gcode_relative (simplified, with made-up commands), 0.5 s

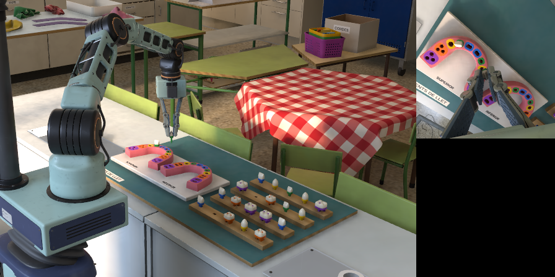R 585 332 135, 0 -1 -100, 83 -56 1, 11. Base. Camera -650 -1184 882, 63 68 -37, 74 -67 2

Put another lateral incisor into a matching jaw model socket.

G91 G1 X-0.8 Y9.3 Z-5.4 A-0.2 B0.3 C-0.2 S7.4
